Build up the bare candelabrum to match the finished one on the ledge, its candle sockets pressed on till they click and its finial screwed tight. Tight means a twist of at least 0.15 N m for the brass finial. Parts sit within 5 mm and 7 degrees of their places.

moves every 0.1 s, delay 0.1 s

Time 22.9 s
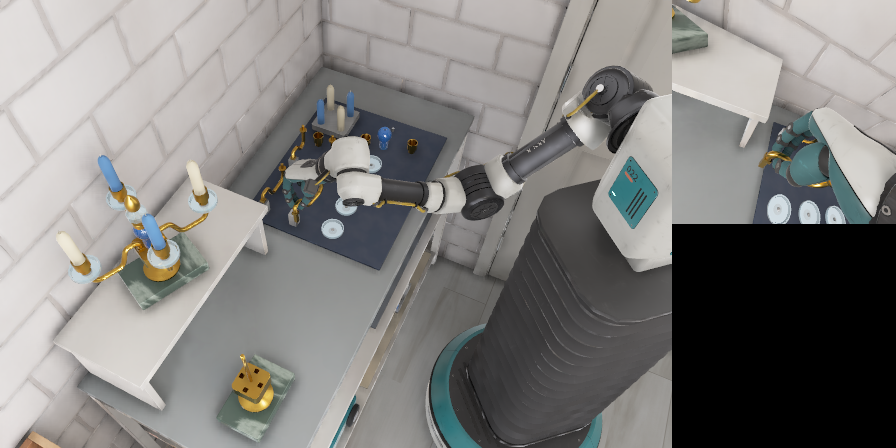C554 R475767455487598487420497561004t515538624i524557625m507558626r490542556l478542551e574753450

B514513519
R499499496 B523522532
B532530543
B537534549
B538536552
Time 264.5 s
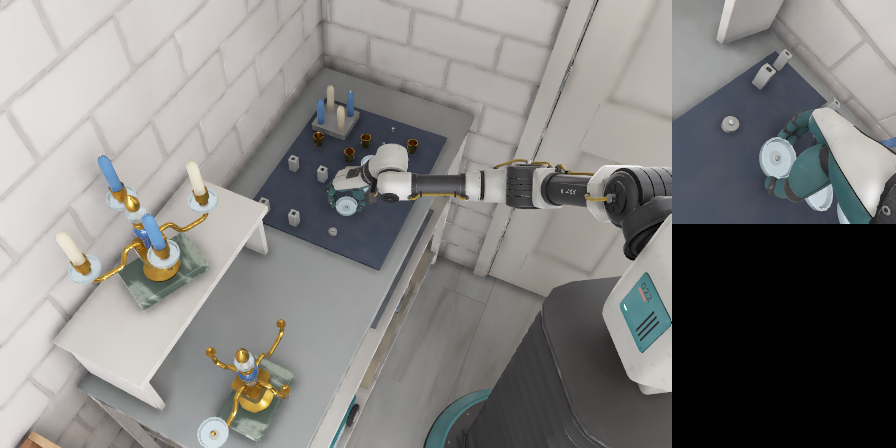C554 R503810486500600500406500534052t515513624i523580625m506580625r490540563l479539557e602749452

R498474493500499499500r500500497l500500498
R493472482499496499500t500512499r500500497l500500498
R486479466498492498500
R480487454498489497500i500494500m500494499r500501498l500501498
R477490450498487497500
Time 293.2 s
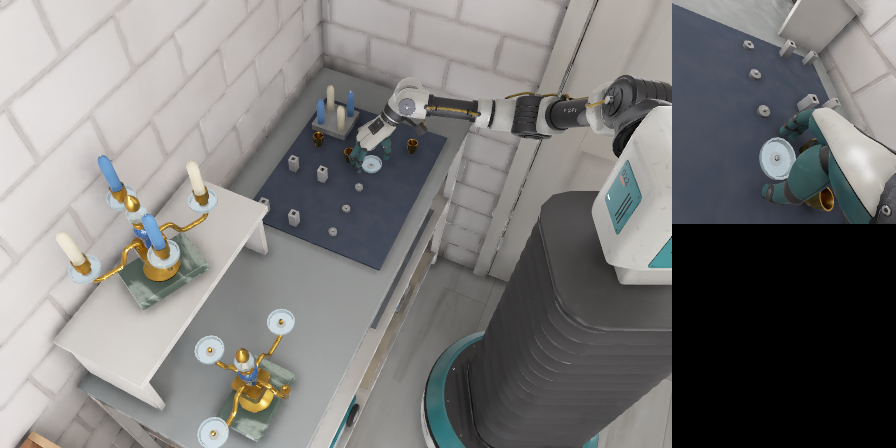C554 R521810523500600500409500458071t515503624i524590626m506590625r490540566l479540559e615750505

hold
hold
R501498499t500506500i500497500m500495500
hold
Rm500495500
Rt500505500i500497500m500495500
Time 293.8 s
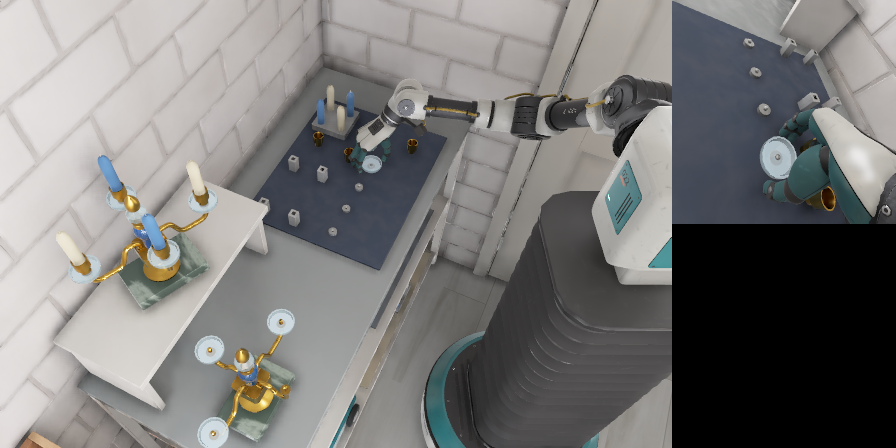C554 R521810523500600500409500458063t515508624i524588626m506586625r490540566l479540559e615750504

Rt500505500i500497500m500495500
Ri500497500m500495500
Rt500504500i500497500m500495500
Rt500499500i500496500m500500499
hold
Ri500496500
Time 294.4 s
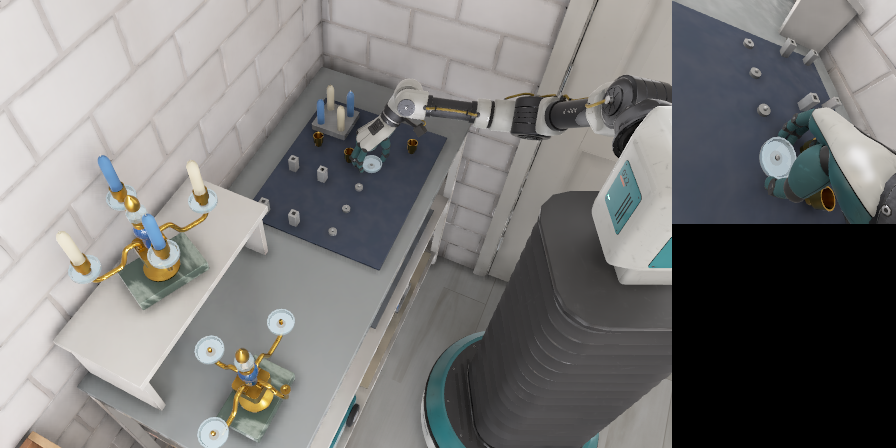C554 R521810523500600500409500458054t515512624i524583626m506581626r490540566l479540559e615750504

Rt500502500i500500499m500499500
Rt500507499i500498499m500497500r500500499
Rt500511499i499496499m500495499r500500497l500500497
Rt500512499i499495500m500494499
R501495499i499493500m500493499r500500497
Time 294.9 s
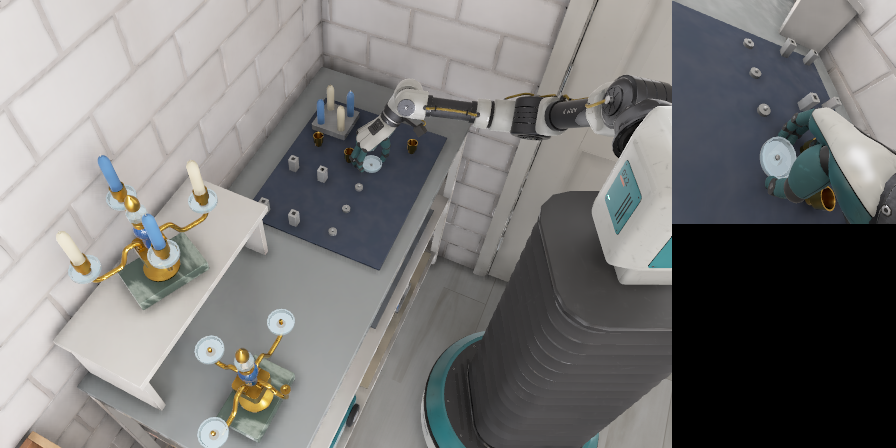C554 R521810523500600500409500458052t515514624i524582625m506581625r490540565l479540558e615750504

R501491499r500500497l501501498
R501483498t501511499l501501498
R501473498r500500497l501501498
R500463496500499499500t501512499l500500498
R500455491r500501497l500500498
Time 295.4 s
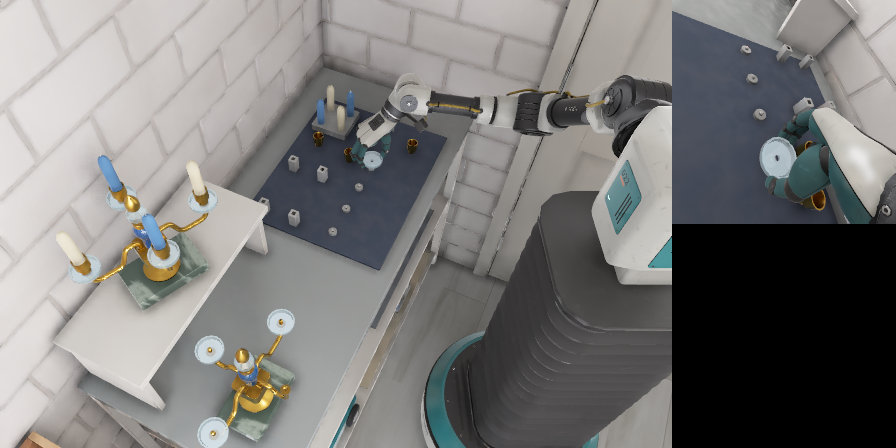C554 R521804523499600500409500458051t515514624i523581625m506580625r490540561l479541554e617749507

R499451485500499498500
R499450480501499498500r500501498l500501498
R498452477501499498500
R497455476501500497500r500501498
R496461479502501498500
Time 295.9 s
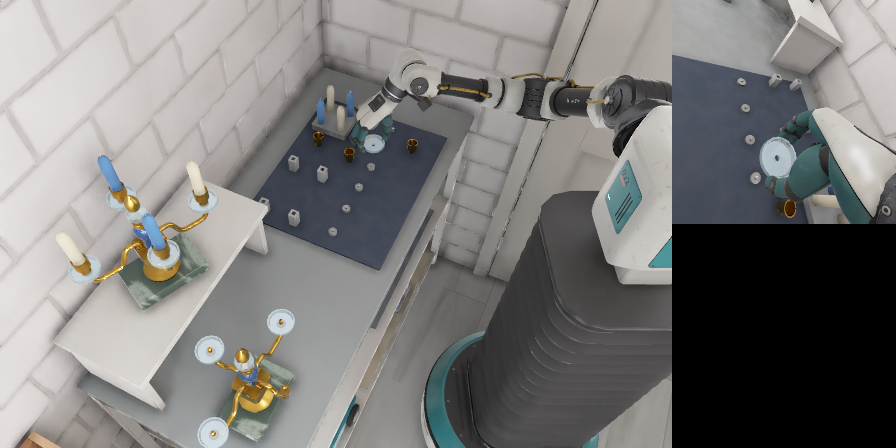C554 R521782517502600501410502457051t515514624i523581625m506580625r490541557l479541552e618743513

R496468482502501499500
R497479488501501499500
hold
R500497498
R501498499
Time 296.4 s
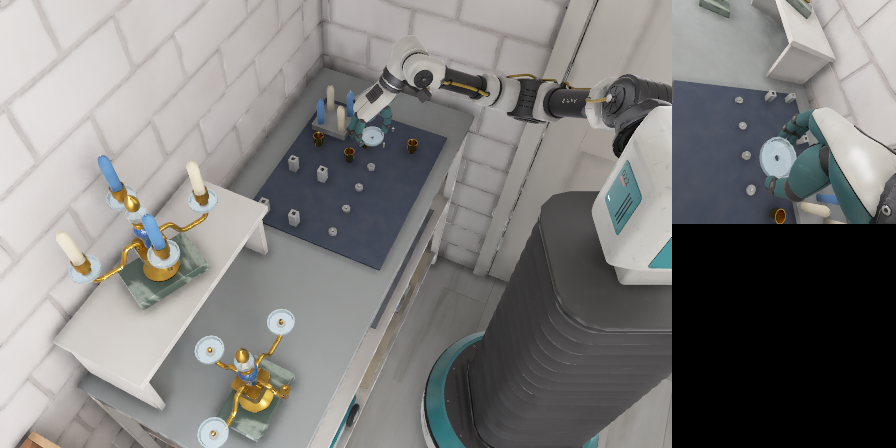C554 R519767508505600504409506458051t515514624i523581625m506580625r490542556l478542551e612743511

hold
B501502503
B503508513
B507517527
B510527541
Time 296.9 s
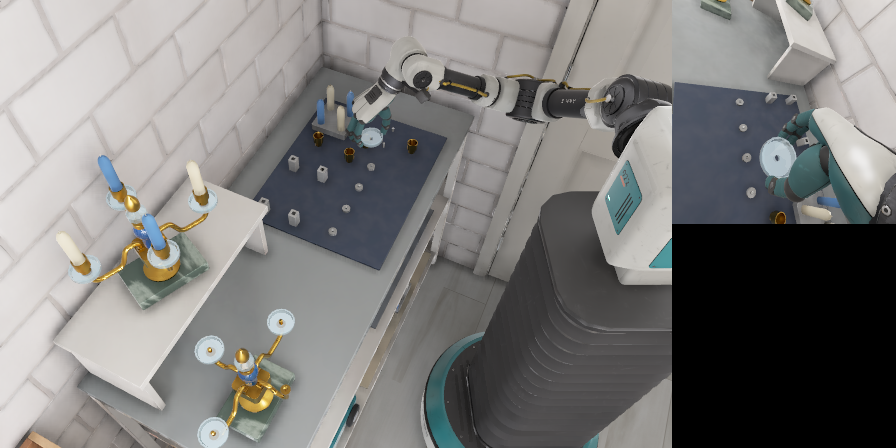C554 R517767506505600503410506457051t515514624i523581625m506580625r490542556l478542551e610743509

B512534553
B515541563
B516545569
B516548574
B516549576
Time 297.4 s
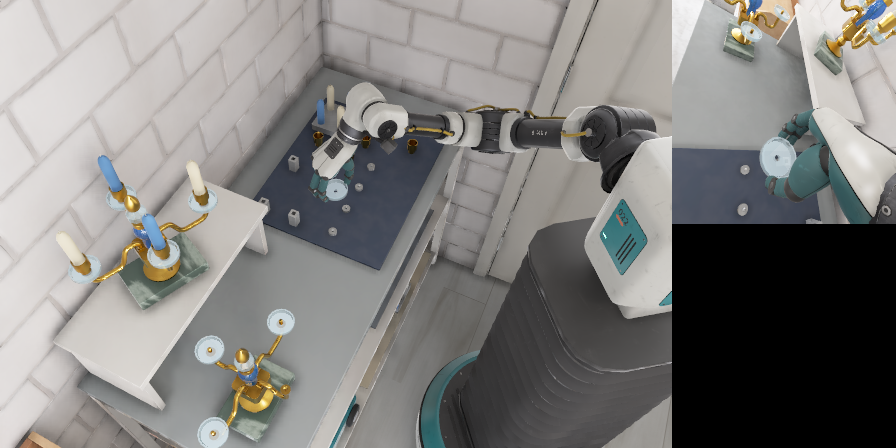C554 R493767459504600505421506439051t515514624i523581625m506580625r490542556l478542551e584743482

B516547573
B515544568
B514539560
B512532550
B509524537
